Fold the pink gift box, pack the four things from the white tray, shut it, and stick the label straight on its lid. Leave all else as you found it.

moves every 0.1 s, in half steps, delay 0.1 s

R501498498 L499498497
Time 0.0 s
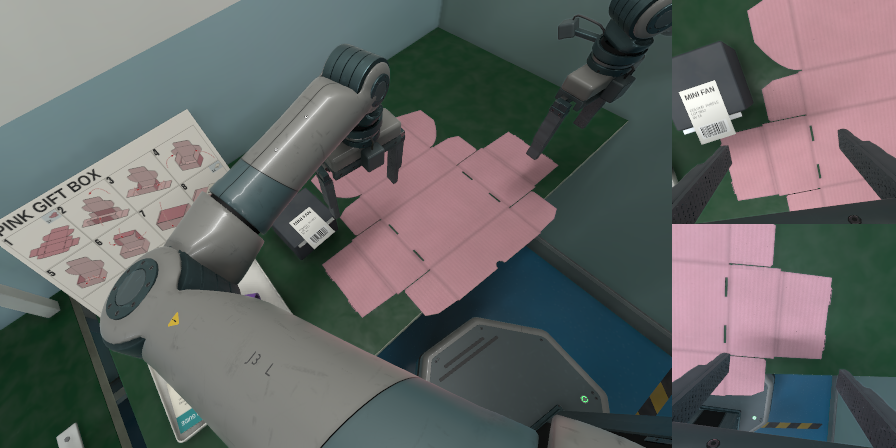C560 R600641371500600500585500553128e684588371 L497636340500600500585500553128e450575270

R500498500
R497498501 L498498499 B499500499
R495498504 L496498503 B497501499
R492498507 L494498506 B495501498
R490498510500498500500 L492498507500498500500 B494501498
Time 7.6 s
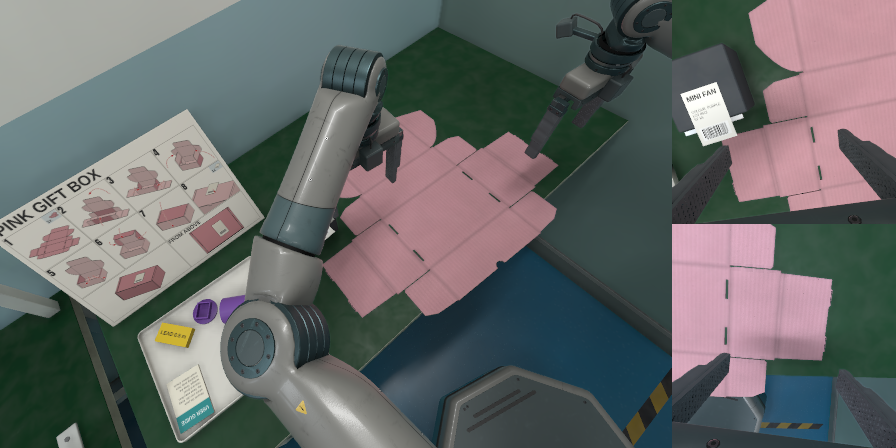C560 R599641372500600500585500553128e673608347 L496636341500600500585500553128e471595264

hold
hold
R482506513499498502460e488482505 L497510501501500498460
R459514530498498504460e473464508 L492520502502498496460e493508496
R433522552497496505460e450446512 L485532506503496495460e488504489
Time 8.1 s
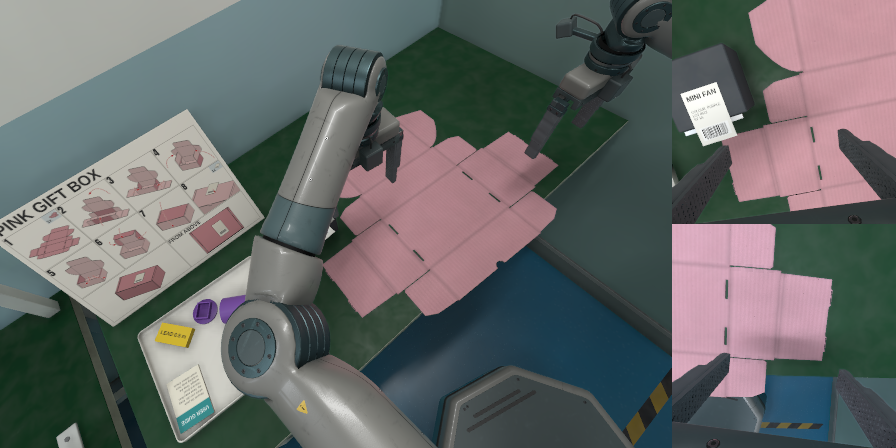C560 R598642373500600499585501553104e672606347 L496637341500600500585500553101e471596264

R416526568497496505463e430436512 L478538506506496494464e483496484
R405528578496496507500e408444510 L476544510506496494500e484498480
R402530585498496508500e388464505 L476546510507496492500e487506486
R399532586497494510500 L476548510507494492500
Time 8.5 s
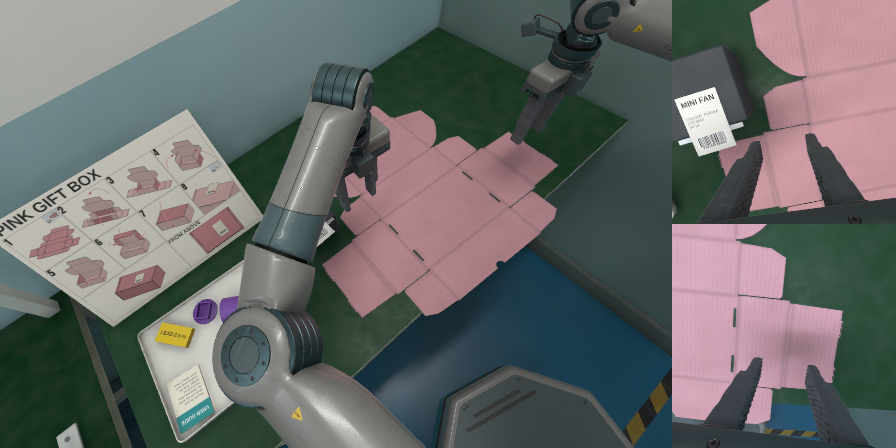C560 R585646384497600496583505555052e659597349 L493643342503600502583496555052e468596260

R402532584500494509500 L476546510505494491500
R415528570498496508500 L480540507504496493500
R432522554 L485530506503496495500
R460512533503498504500 L492518502
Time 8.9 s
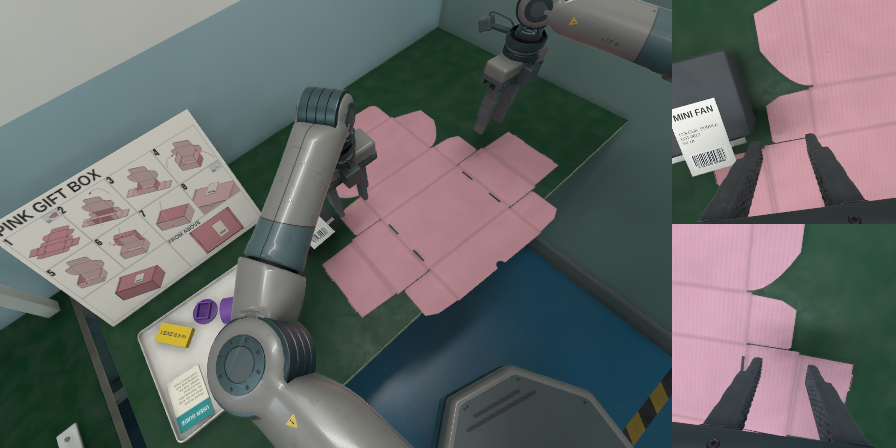C560 R569651397493600493582510557052e638595347 L489651344508600505582491557052e466599259

R480506516 L497508501503498499500
hold
R500500500
hold
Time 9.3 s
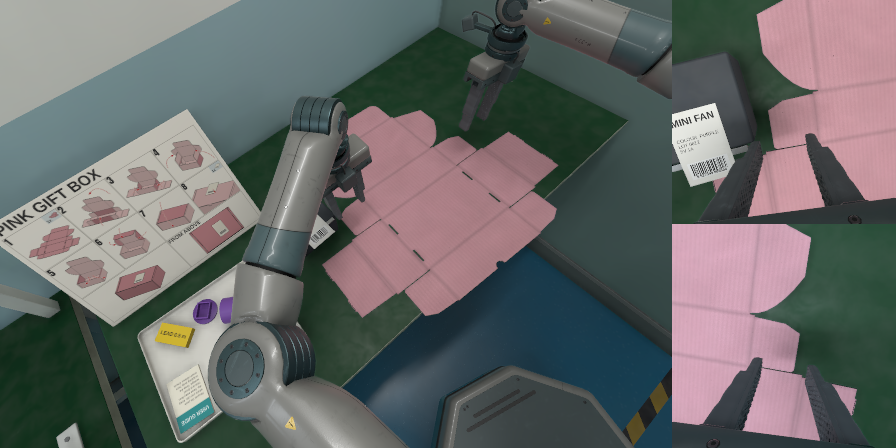C560 R566652400492599494581510558052e634595346 L488653345509599506581489558052e466600258

hold
hold
hold
R503496495 L502496496
hold
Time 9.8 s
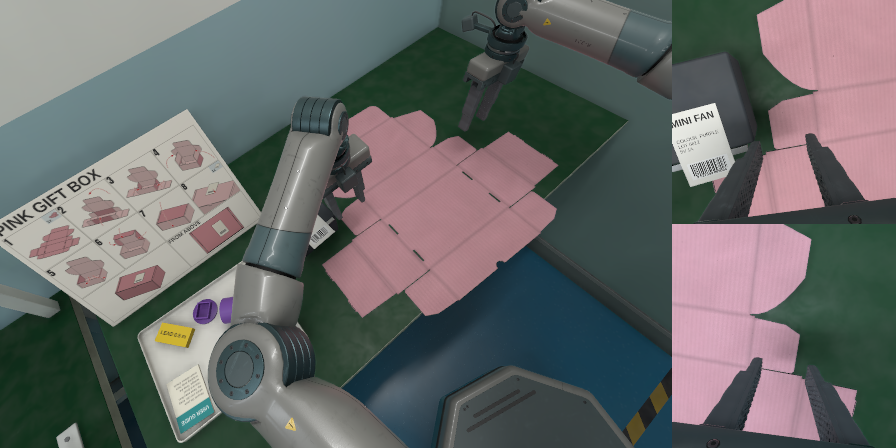C560 R565653400492600495581510558052e634595346 L488653345508599506581489558052e466600258

L502496496
hold
hold
R499534486502500496500 L513532498498500504500
R496570478504500493500 L522568496494500506500
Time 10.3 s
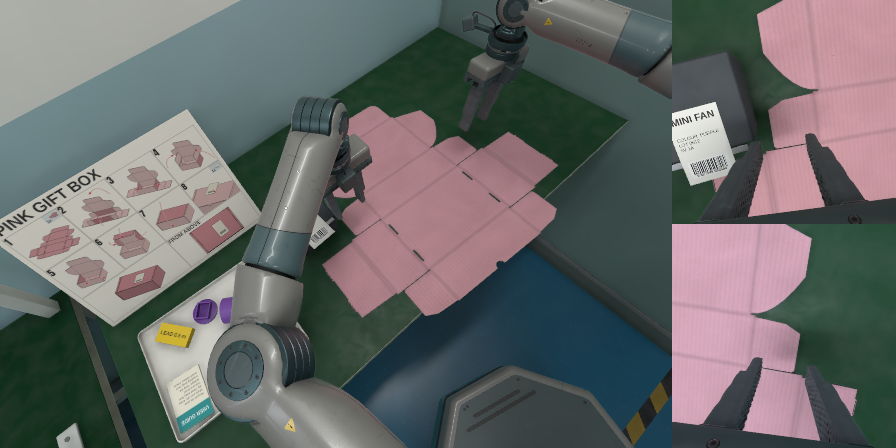C560 R565652400492600495581510558052e635595347 L488653344508599506581489558052e466600258

R496604478 L524602497493500508500
R499612486 L514614499
R501588494 L507590499
R503558495 L502558496
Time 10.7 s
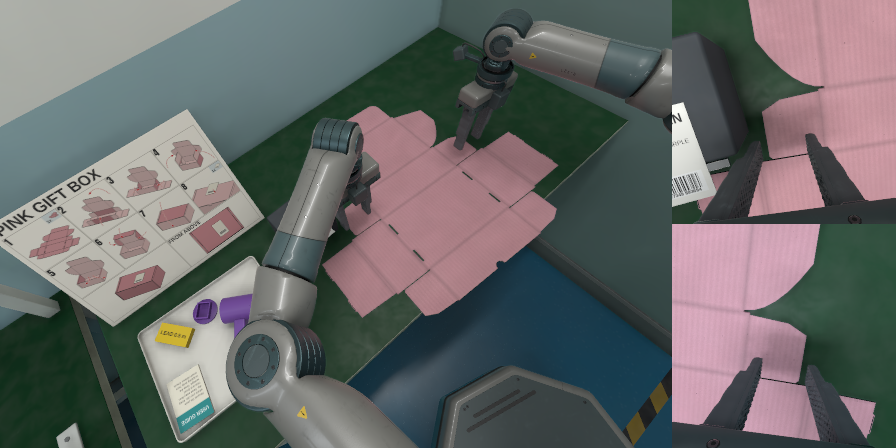C560 R565668397495600496581506558052e635602346 L491668344505600503581494558052e468607259

R502528496 L501528498
hold
hold
R501506498500500500500
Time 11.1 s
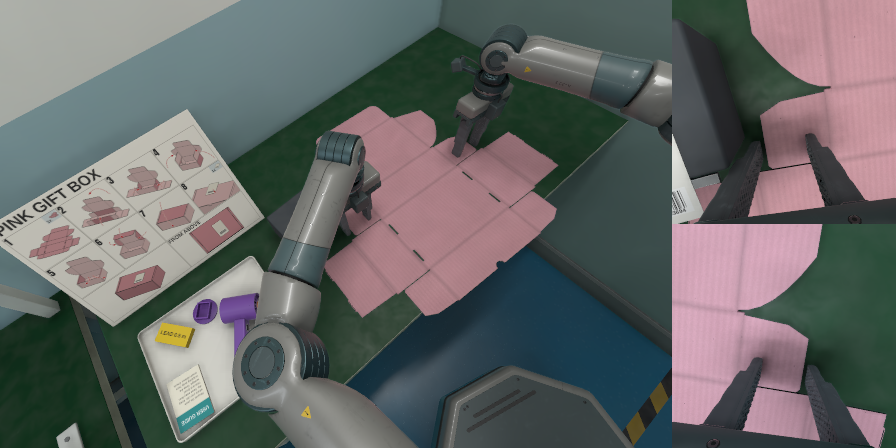C560 R565673397495600497581506558052e635606346 L491673344505600504581494558052e469611259

hold
hold
R493504492 L510504503
R489502487 L514502508
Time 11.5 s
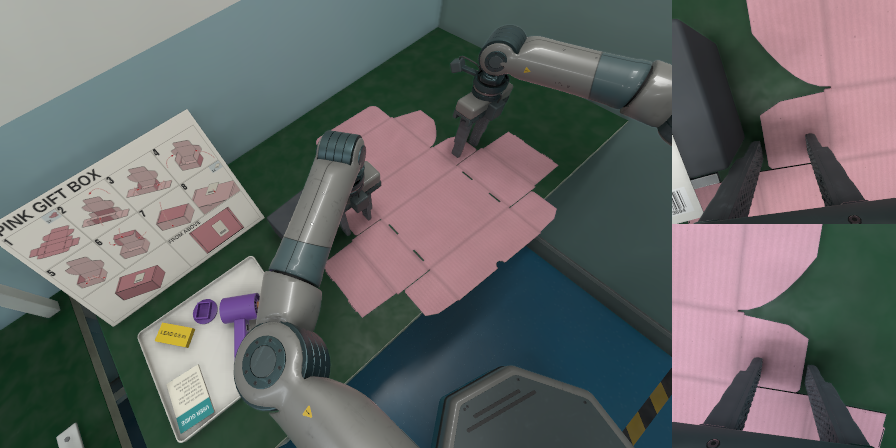C560 R565673397496600497581505558053e635606346 L491673344504600503581495558053e469611260

R485500485 L516500509
L516498509
R491494491 L512494504e504496505
R491486491 L510486503e503492504
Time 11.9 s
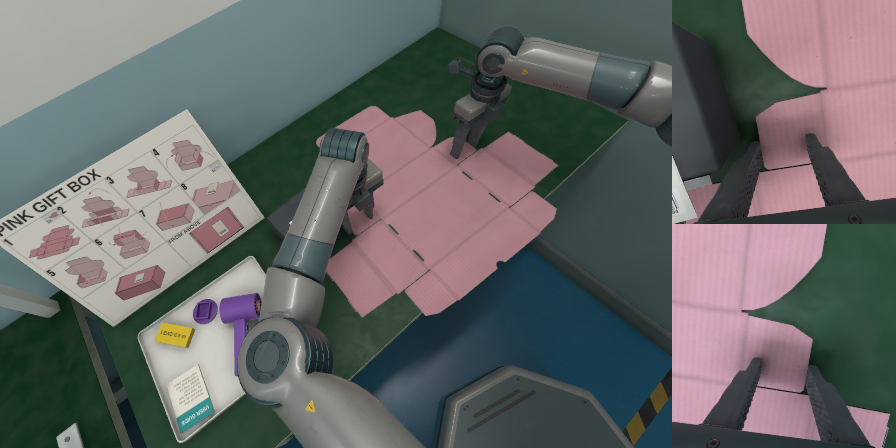C560 R564673396496600497581505558053e634606346 L492673345504600503581495559053e470611261

R490468490 L513468505e503482506
R484450487 L517450507
R475434480 L528434515
R463428471 L540428524
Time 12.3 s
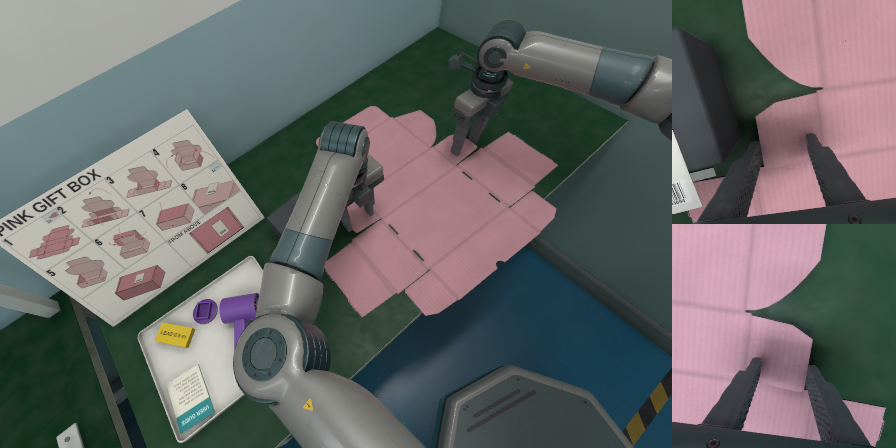C560 R563667396496600498582504558054e634602346 L493667346503600502581496559054e470607262

R448432461 L554432534
R435442451 L566442542505502496500
R429460446492498511500 L575460547508502489500
R426478444485498519500 L577476551513502480500
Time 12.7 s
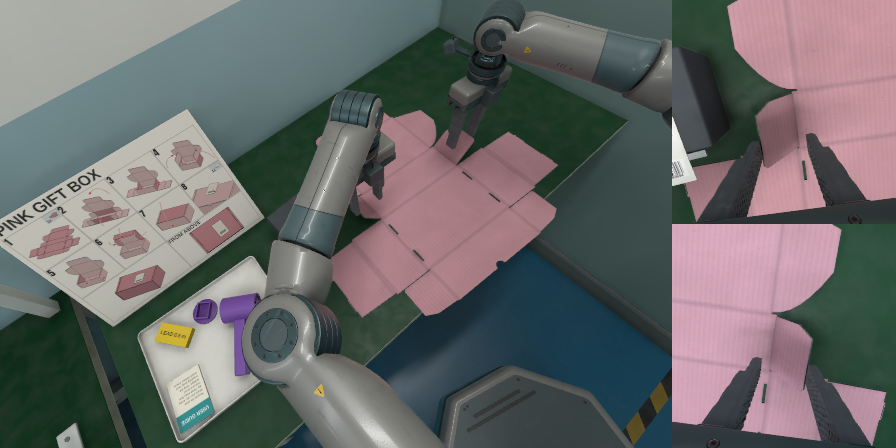C560 R555655390496600498582505558054e629596345 L501656351504600503581495558054e475601268

R422502442478498529500 L581500553521502470500
R422526442474500536500 L582524554525500461500e504548497
R430552449469500540500 L574552549527500458500
R445576459468500542500 L559576539528500456500
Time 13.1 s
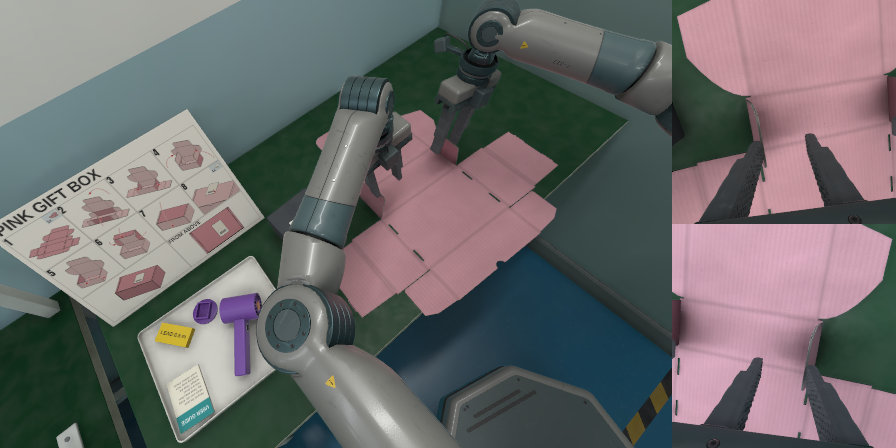C560 R543654381479597486578525557051e627600344 L513653360520597516579474556050e478604270

R469586477469500540500 L536590522526500460500
R477556483476500537500 L525558513526500464500
R493528487484500525500 L513528500520500476500
R499516490 L506514497
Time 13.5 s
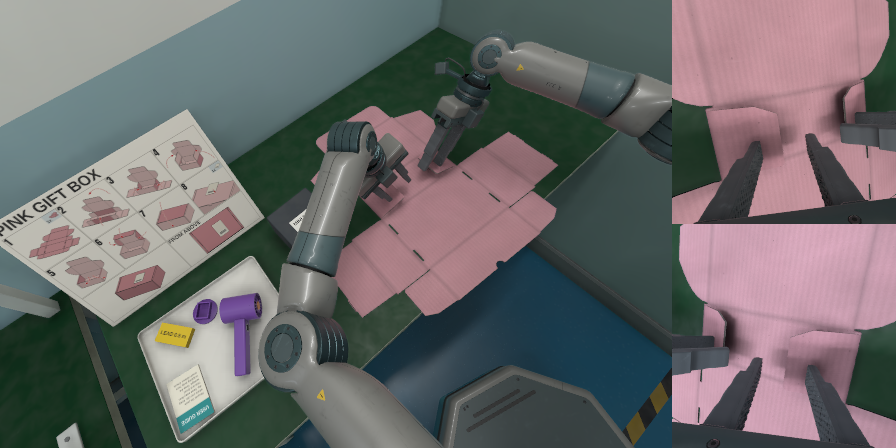C560 R538666378462588472572547551053e632612344 L518666363538588528572453551052e474619262

hold
R501498498500500500500 L501498498500500500500
R508474502507502490500 L494474494493500510500
R518446510516502479500 L484446487484500521500
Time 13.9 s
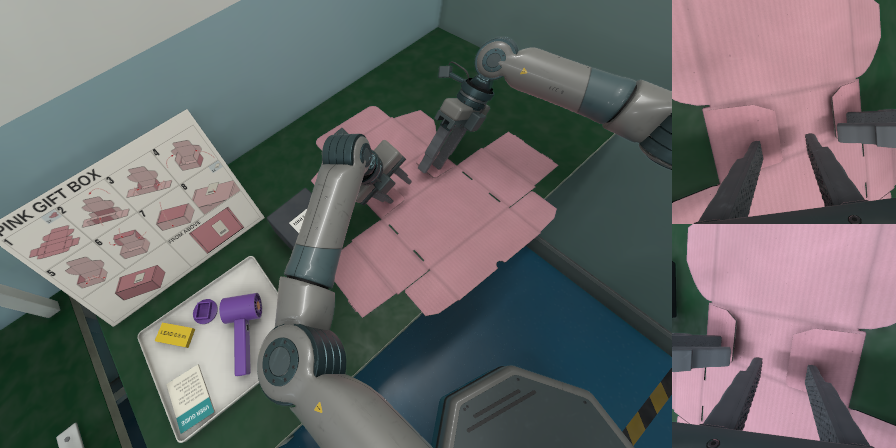C560 R538666378461587472571548551052e632613344 L518666363539587528571452551052e473619261

R534426521521500470500 L469426477479500530500
R547426527523500467500 L459426466477500533500
R549442531522500468500 L454444464478498532500
R551458528519500474500 L455458462481500526500
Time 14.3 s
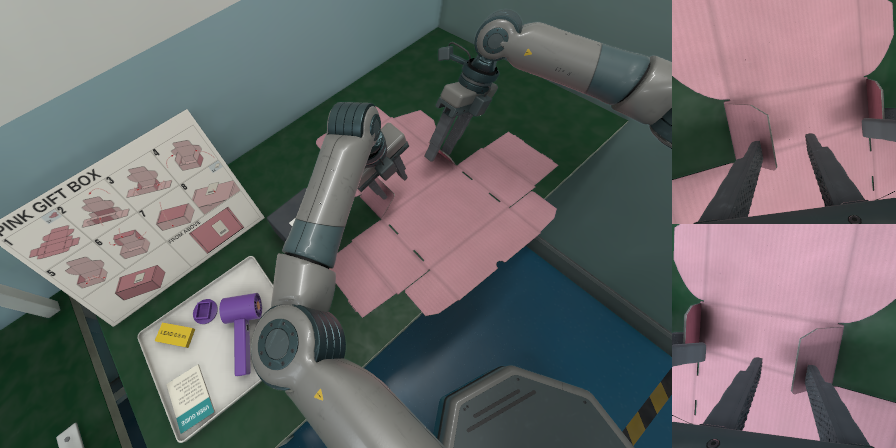C560 R544655382476596483578530555052e630601345 L512655359524595518578470555052e474607266

R573460521514500478500 L455458440484500521500
R603456512511500483500 L455454410487500516500e457462461
R629464497510500485500 L459464378490500515500
R644482482509500487540 L467482359491500513540
